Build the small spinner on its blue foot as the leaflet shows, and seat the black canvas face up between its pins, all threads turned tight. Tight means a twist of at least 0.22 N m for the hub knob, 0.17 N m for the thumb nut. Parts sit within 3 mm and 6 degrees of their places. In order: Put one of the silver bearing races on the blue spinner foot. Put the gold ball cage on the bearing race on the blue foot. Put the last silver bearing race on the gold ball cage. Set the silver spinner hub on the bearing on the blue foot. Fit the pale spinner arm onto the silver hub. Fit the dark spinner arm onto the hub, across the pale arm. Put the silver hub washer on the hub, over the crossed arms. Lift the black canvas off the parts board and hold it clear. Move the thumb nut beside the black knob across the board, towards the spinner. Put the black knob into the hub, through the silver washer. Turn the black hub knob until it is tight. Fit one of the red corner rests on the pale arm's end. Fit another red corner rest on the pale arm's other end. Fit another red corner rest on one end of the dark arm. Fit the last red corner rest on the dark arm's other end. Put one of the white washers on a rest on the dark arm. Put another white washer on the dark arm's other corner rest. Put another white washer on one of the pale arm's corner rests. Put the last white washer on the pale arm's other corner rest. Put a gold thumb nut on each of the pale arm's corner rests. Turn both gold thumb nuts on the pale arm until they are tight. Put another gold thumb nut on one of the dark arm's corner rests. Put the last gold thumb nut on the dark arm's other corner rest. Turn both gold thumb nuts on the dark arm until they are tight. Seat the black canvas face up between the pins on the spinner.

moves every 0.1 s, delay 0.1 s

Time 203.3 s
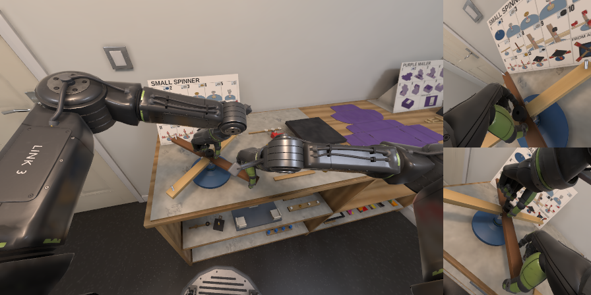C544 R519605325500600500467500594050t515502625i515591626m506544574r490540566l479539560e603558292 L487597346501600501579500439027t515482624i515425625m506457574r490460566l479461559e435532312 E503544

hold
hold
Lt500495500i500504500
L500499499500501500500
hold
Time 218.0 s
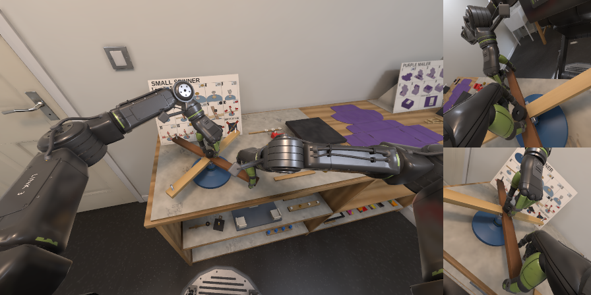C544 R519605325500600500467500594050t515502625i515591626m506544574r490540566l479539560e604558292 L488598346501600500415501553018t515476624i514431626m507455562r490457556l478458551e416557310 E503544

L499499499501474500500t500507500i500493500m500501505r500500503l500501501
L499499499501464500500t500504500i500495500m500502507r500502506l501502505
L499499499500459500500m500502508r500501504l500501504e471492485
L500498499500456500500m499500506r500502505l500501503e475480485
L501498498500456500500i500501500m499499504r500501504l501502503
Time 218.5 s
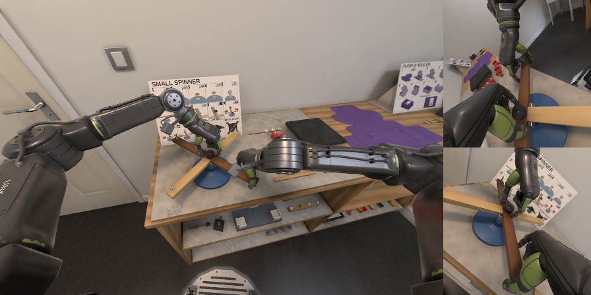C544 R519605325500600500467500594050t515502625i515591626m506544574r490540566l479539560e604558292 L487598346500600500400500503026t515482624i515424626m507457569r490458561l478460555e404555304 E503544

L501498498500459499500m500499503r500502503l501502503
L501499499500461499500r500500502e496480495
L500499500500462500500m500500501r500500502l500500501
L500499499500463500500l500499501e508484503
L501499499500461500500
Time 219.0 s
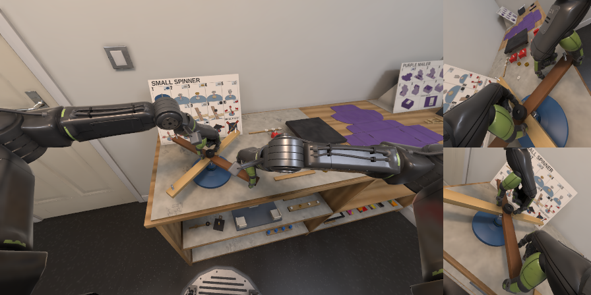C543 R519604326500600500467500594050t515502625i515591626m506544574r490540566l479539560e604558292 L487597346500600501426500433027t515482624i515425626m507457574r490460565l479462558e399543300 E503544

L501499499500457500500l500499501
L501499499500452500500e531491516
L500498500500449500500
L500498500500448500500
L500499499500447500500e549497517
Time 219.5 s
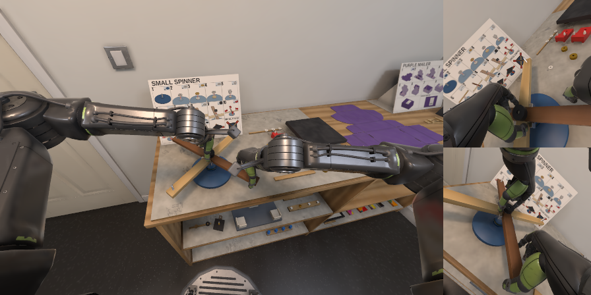C543 R519605326500600500467500594050t515502625i515591626m506544574r490540566l479539560e604558292 L487598346501600501500501400026t515482624i515425626m506457574r490460566l478461559e412538307 E503544

L500500499499448500500e547495513
L500499498499452501500e545486507
L500499498499458501500e541484503
L500498499500475500500
hold
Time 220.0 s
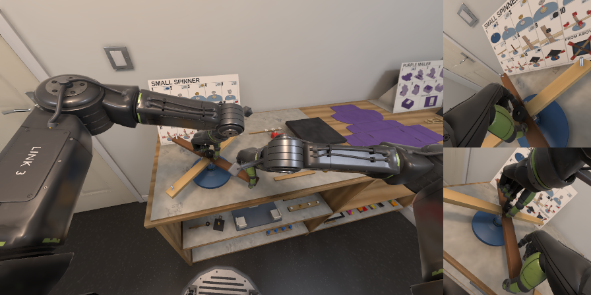C544 R519605325500600500467500594050t515502625i515591626m506544574r490540566l479539560e604558292 L487598346501600500579500439026t515482624i515425626m506457574r490460566l478461559e435533312 E503544

L498499498500499500500
hold
L500499499
Lt500495500i500506500
L500500499500502500500
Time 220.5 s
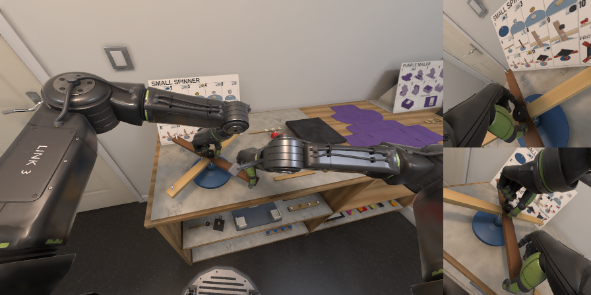C544 R519605325500600500467500594050t515502625i515591626m506544574r490540566l479539560e604558292 L488598346501600501583500445026t515482624i515425626m506457574r490460566l478461559e437533312 E503544

L499500498500504500500i500506500
L499499498500504500500t500496500i500507500
L499498499500504500500t500496500i500507500
L500499499500509500500t500499500i500502499
L500499499500517500500t501492498i502511497m500500499r500500499e489495497
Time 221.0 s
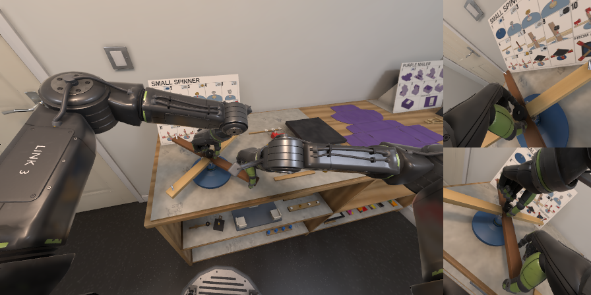C544 R519605325500600500467500594050t515502625i515591626m506544574r490540566l479539560e604558292 L487598345500600501580500440018t515477624i514431626m506457574r490460566l478461559e436533312 E503544

L499499499500530500500t501483496i503519494m500500497r500500497l501500497
L499499499500541499500t502476493i504526491
L500499499500550499500t501480494i503521493m500500497r500500497e456499488
L500499499500556499500t500488497i502514496m500500497r500500497l501499498
L500499499500556500500t500491498i502511497m500500497l501499498e451506482
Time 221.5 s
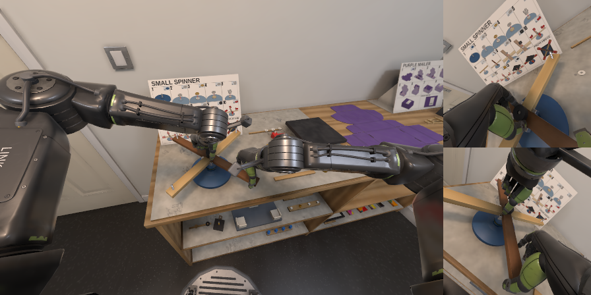C544 R519605325500600500467500594050t515502625i515591626m506544574r490540566l479539560e604558292 L487598346501600500529500404015t515475624i515433625m506457571r490460563l479461557e421531308 E503544

L500499498500554500500t500489498i502513497m500500497r500500497l500500498e460506482
L500498498500548499500t501486496i503517495m500500497r500500497l500500498e471505485
L500499498500541499500t501484496i503520494m500500497l500500498
L501499498500537499500t501482495i504522493m500500497r500499497l500499498
L501499498500535499500t501480494i504525492
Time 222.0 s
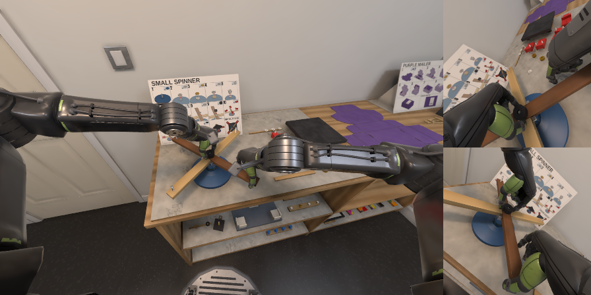C544 R519604325500600500467500594050t515502625i515591626m506544574r490540566l479539560e604558292 L487598346500600501440501420015t515474624i515432626m506456566r490460559l479460553e402534300 E503544

L500499498500534500500t501479494i504526491m500499498l500499499
L500499498499534500500r500499499l500499499e500528506
L500499498499536500500m500499499e505540510
L500499498499542500500e514549515
L500499498499547500500t502479493r499499499e527543518
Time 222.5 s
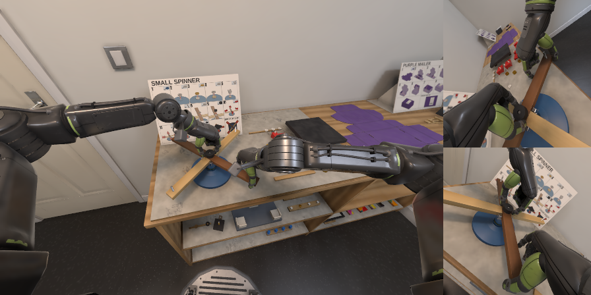C544 R519604325500600500467500594050t515502625i515591626m506544574r490540566l479539560e604558292 L488597346500600501404501474015t515474624i515433625m507455563r490458557l478458551e400546301 E503544

L499499498499548500500i504524492
L499499498500548500500t501482495i504522493
L499499497500534500500t501483495i504521493
L499499498500515501500i504522493
L498499498t501488497i502516495r500499499
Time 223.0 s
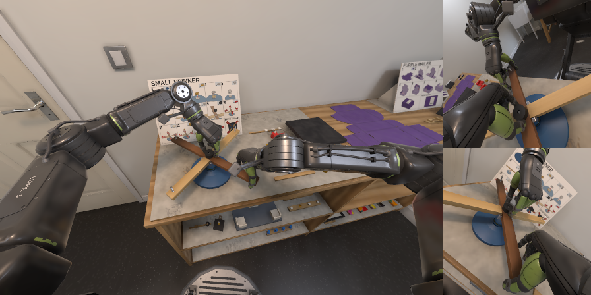C544 R519605325500600500467500594050t515502625i515591626m506544574r490540566l479539560e604558292 L488598345501600500414501551015t515474624i515433626m507455563r490458556l478458551e415559309 E503544

Lt502485496i503519494
Lr500499500
Lt501493499i501509498r500501500
Lt501500500i500499500
L498499498501494500500t500502500i500497500
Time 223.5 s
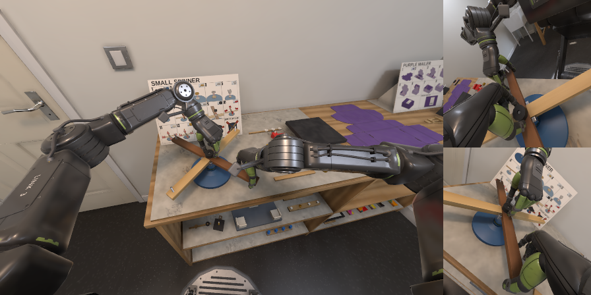C544 R519604325500600500467500594050t515502625i515591626m506544574r490540566l479539560e604558292 L488598345501600500416501554016t514475624i515433626m507455563r490457556l478458551e417559310 E503544

L498499498501487500500t501504500i501496500
L499499498500476501500t501507500i500493500m500501504r500500503l500501501
L499499499500465501500t501506500i500493499m500501506r500501504l501502505e474496488
L499499499500458500500t501503500i500496499m500500506r500502508l500501504
L499498499501456499500t501500500i501500500m500500506r500501506l500501503
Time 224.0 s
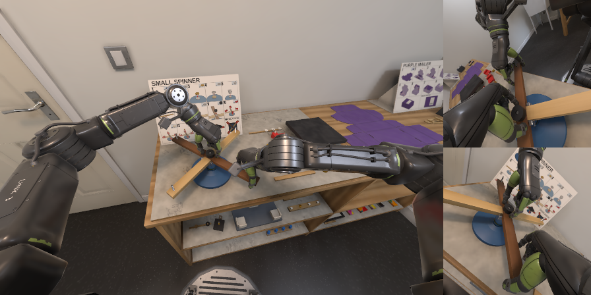C544 R519605325500600500467500594050t515502625i515591626m506544574r490540566l479539560e604558292 L487598345499600500403499522026t514482624i515424626m507456566r490458558l478460553e408559306 E503544

L500498499501456500500i500501500m500500505l500500502e478486487
L501498498500458500500r500500502
L501499498500459499500m500500502r500500502l501500502
L501499499500459499500
L500499500500458500500l500500502
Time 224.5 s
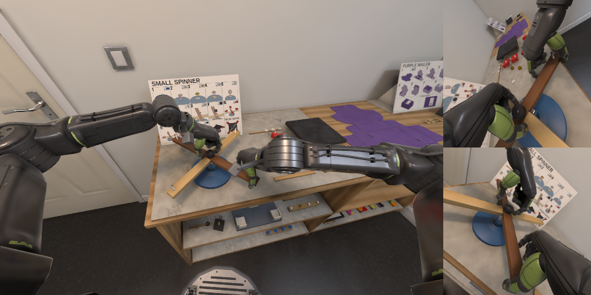C543 R519605325500600500467500594050t515502625i515591626m506544574r490540566l479539560e604558292 L487598345500600501416500445027t515482624i515424625m507456573r490460565l478460557e398552300 E503544

L500499499499455500500
L501498499500451500500
L501499500500448500500
L501499500500447500500l501501501
L500499499500447501500e546496519
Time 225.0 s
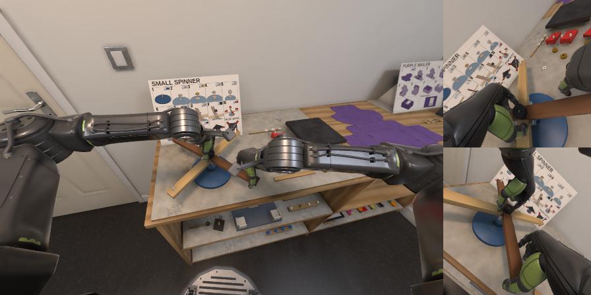C543 R519605326500600500467500594050t515502625i515591626m506544574r490540566l479539560e604558292 L487598345501600500488500401027t515482624i515424625m507456574r490460566l478460559e408549306 E503544

L500499499499447501500e550485516
L500499498499449501500e549470510
L500498499500453501500e545463504
L499500498500465501500e534474500
L499497499500483500500
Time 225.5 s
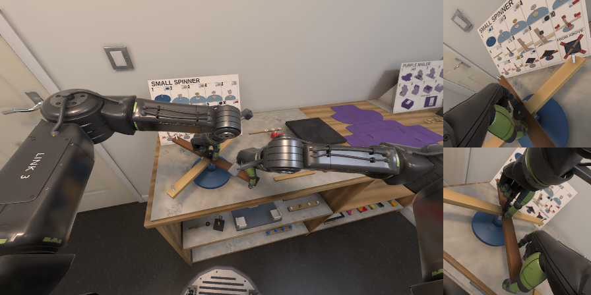C544 R519605325500600500467500594050t515502625i515591626m506544574r490540566l479539560e604558292 L487598345501600501574500432027t515482624i515424625m507456574r490460566l479461560e432538313 E503544

L499498499500495500500
hold
hold
hold
L501500500500501500500t500496500i500504500
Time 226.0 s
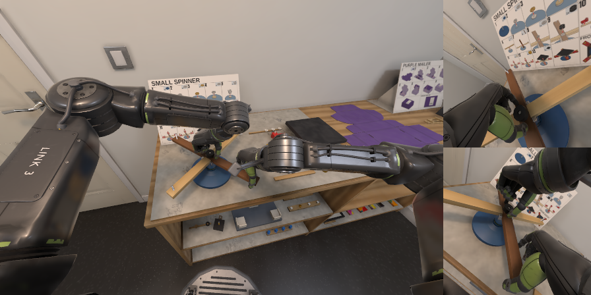C544 R519604325500600500467500594050t515502625i515591626m506544574r490540566l479539560e604558292 L487597345500600501583500445027t515482624i515424625m507456574r490460566l479461560e436535313 E503544

L501500501
L500500500500501500500t500496500i500504500
L500500499500502500500t500497500i500504500
L499499499500507500500t500497500e498492498
L499499499500513500500t500497500i500504500e494484495
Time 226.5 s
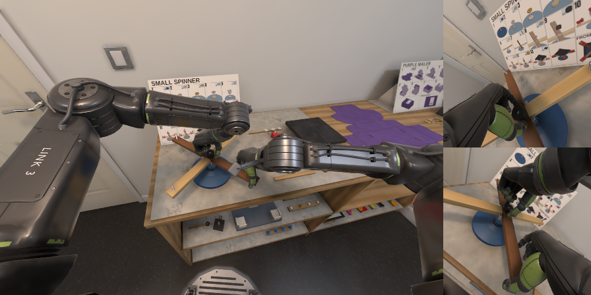C544 R519605325500600500467500594050t515502625i515591626m506544574r490540566l479539560e604558292 L488598346500600501581500442019t515477624i515429625m507456574r490460566l479461560e437536313 E503544

L499498499500523499500t500501500i500499500
L499499499500532499500t500492499i501507499m500500499r500500499l500500499
L499499499500539500500t501483496i502517496m500500497r500500497l500500497
L499499499500544500500t502476493i503523493l501500497
L499499499500545499500m500500497r500500497
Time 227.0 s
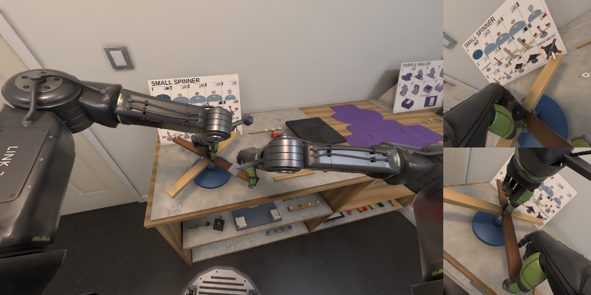C544 R519604325500600500467500594050t515502625i515591626m506544574r490540566l479539560e604558292 L488598346500600500538500408014t516474624i515432625m507456572r490460564l479461558e426531310 E503544

L499499499500546499500t501477493i504523493m500500497r500500497l501499497
L499499499500546500500m500500497e462508485
L499499499501545500500m500500497r500500497l500500498
L499499499500543499500m500500497r500500497l500500498
L499500499499540499500e483507491
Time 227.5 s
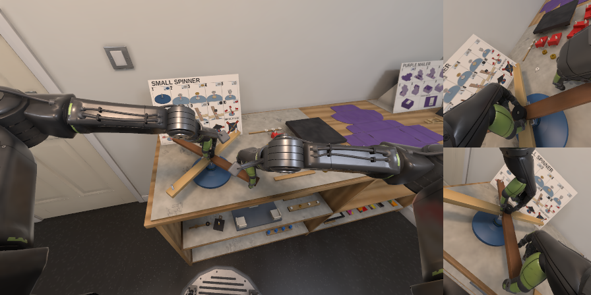C544 R519604326500600500467500594050t515502625i515591626m506544574r490540566l479539560e604558292 L488598346500600501455500410014t516473624i516433625m507456567r490460560l479460554e406535303 E503544

L500499500500538499500i502523492m500500497r500499498l500499498
L500499500500536499500
L500499500500535500500e497523503
L500499500500538500500m500499498r500499499l500499499e503536508
L500499500500541500500e511541512
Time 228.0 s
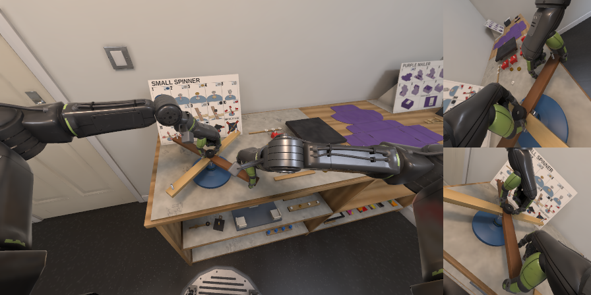C543 R519604326500600500467500594050t515502625i515591626m506544574r490540566l479539560e604558292 L488598346500600501408500460014t516473624i515433625m507456564r490459558l479459552e400542301 E503544

L500499499499543500500
L500500499499545500500r499499499
L500499499500543500500
L500499499500539500500
L500499498499525500500
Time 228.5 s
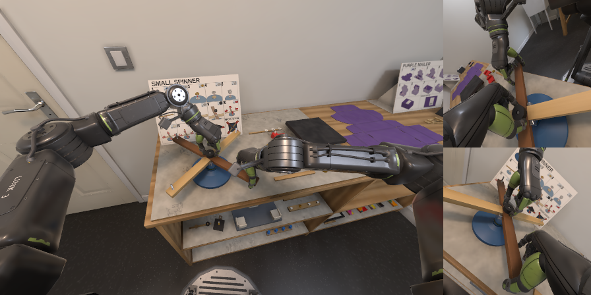C544 R519605325500600500467500594050t515502625i515591626m506544574r490540566l479539560e604558292 L488598346500600501407500537014t517473624i515433625m507455562r490458556l478459551e410556308 E503544

L500499498499510500500t498478493r500499499
L500499498500502500500
hold
Rt499500499
R500499499 L500499499t497478493
hold
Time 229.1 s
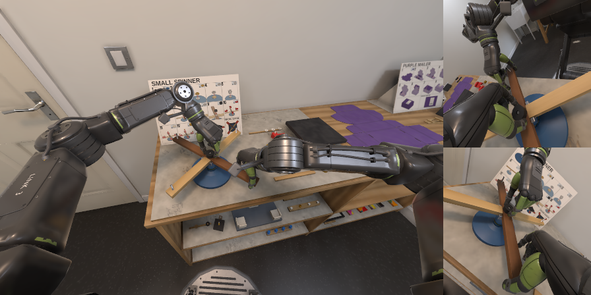C544 R519605325500600500467500594050t515502624i515591626m506544574r490540566l479539560e604558292 L488598346501600500414500551014t518473624i515433625m507455562r490457556l478459551e416557310 E503544

hold
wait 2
Lt498487497i503514497
Rt499501501 L500499499501500500500t500499500i500501500
L500499499501499500500t500502500i500498500
L500499499500498500500t500504500i500496500
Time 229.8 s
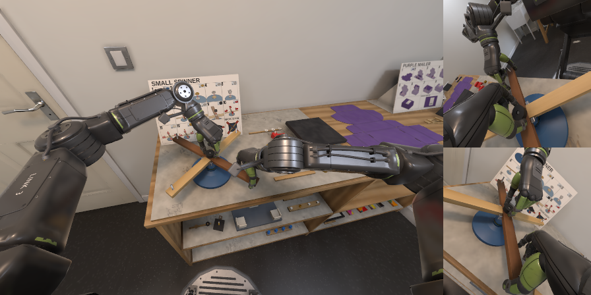C544 R519605325500600500467500594051t515502624i515591626m506544574r490540566l479539560e604558292 L488598346500600500414500551015t517474624i515432626m507455562r490457556l478459551e416557310 E503544

L499499499500492500500t499507500i500493500m500501502r500501502l500501502
L499499499500483500500t498507500m500501506r500502504l500501503
Rt501500500 L499499499500471500500t498504500i500497500m500500507r500501503
L499499499500460500500m500500506r500501506l501501505e470491485
L499498499500457500500m499500506
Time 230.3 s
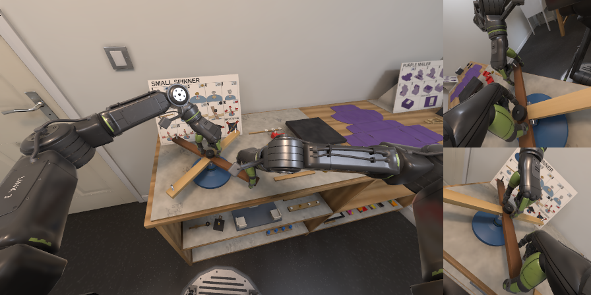C544 R519605325500600500467500594050t515503625i515591626m506544574r490540566l479539560e604558292 L488598346500600500404500526026t516482624i515425626m507456568r490459559l478460554e409557307 E503544

L499498499500458499500r500500504l500500503e478481486
L500499499500460499500m500500503r500500502l500500502
L501499499500461500500r500500502
L501499499500461500500m500500501
L501499499500460500500r500501501l501500501e504502503
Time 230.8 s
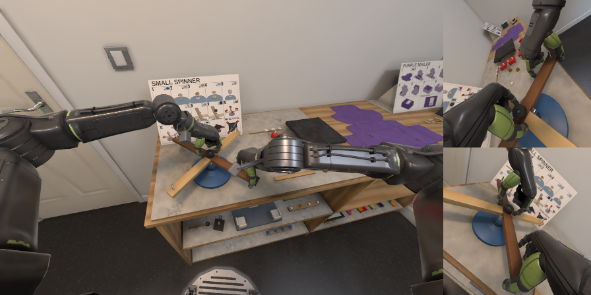C543 R519605325500600500467500594050t515503625i515591626m506544574r490540566l479539560e604558292 L487598346500600501413500451026t515482624i515425626m506456574r490459565l478461558e399547301 E503544

L501499499500457500500e510523509
L501499499500453499500e518527514
L500498500500452499500
L500498500500454500500
L500499499500468501500
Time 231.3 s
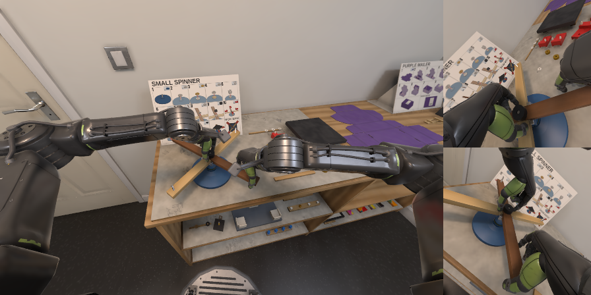C543 R519605326500600500467500594050t515503625i515591626m506544574r490540566l479539560e604558292 L488598346501600501476501403026t515482624i515425626m506456574r490460566l479461559e406553305 E503544

hold
hold
L499499499500500500500
hold
hold
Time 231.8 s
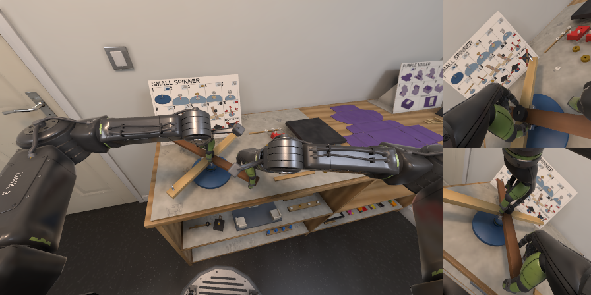C544 R519605325500600500467500594050t515503625i515591626m506544574r490540566l479539560e604558292 L487598346501600501504501400026t515482624i515425626m506456574r490460566l479461559e412553308 E503544

Lt499502500i501497500m500500502
Lt499510501i502489501m499500515
Lt500521501i505478501m498484539
Lt500526499i506475499m500452547
Lt500520498i506484498m501440533
Li504492498m501452514
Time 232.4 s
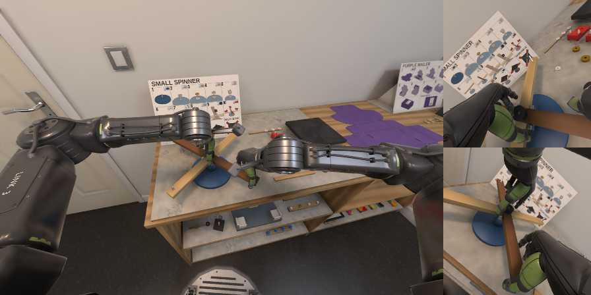C544 R519605325500600500467500594050t515503625i515591626m506544574r490540566l479539560e604558292 L488598346501600501504501400064t515502626i519402627m505444611r490460566l479461559e412553308 E503544

Lt500504499m501465504
Lm501489499
Lt500497501i501503501m501503500
Lt500488501i500512501m500512500
Lt500489501
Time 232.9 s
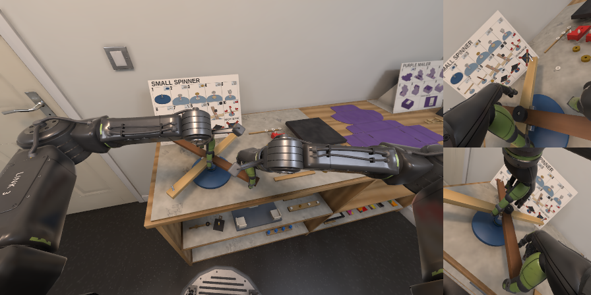C544 R519605325500600500467500594050t515503625i515591626m506544574r490540566l479539560e604558292 L488598346501600501504501400096t515512623i523396625m507394625r490460566l479461559e412553308 E503544

Lt500488500i500509499m500511500
Lt500489500i500508499m500512500
Lt500488500i500510500m500512500
Lt500487500i500512500m500512500
Lt500489500i500511500m500507500
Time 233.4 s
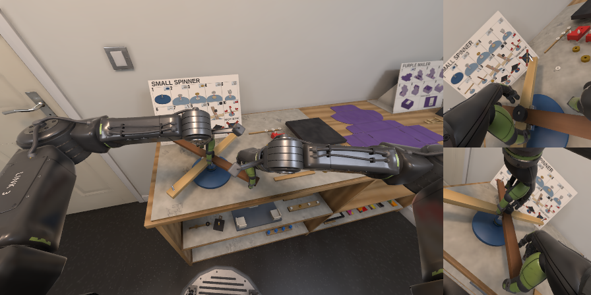C544 R519605325500600500467500594050t515503625i515591626m506544574r490540566l479539560e604558292 L487598346501600501504501400063t515492625i523414625m506415625r490460566l479461559e412553308 E503544

Lt500497500i500505500m500505500
Lt500498500i500504500m500504500
Li500501500m500502500
Lt501491499i500505499m500504499r500499499l500500499
Lt500498500i500502500m500502500r500499500l500501500
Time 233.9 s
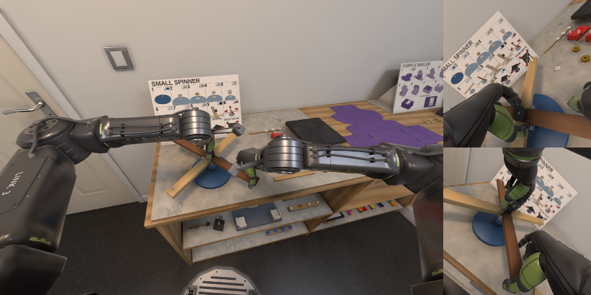C544 R519605325500600500467500594050t515503625i515591626m506544574r490540566l479539560e604558292 L487598346501600501504501400044t515483625i523425626m506425625r490460566l479461559e412553308 E503544

Li501500500m500501500
L500499499500501500500i500498500m500499500r500500501l500500501
L500501499500510500500
L500502499500522500500m500499500
L500501500500529500500
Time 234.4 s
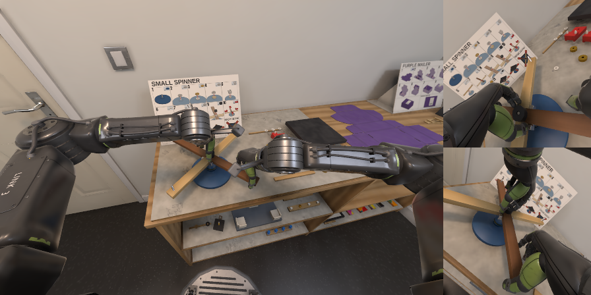C544 R519605325500600500467500594050t515503625i515591626m506544574r490540566l479539560e604558292 L488598346501600501497501400041t515481625i524425625m506426625r490459566l479461560e411554308 E503544

L499500500500529500500e480501490
L498500500500522500500
L499500499500514500500
hold
L500500499501502500500
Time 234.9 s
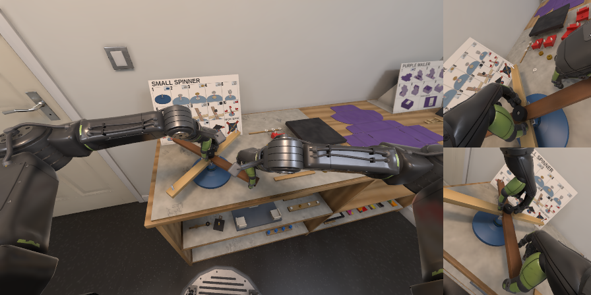C543 R519605325500600500467500594050t515503625i515591626m506544574r490540566l479539560e604558292 L488598346500600500455500411041t516481624i523425625m506425625r490459566l478461560e403554304 E503544

hold
hold
L499499498
hold
L499499498
Lt499501499
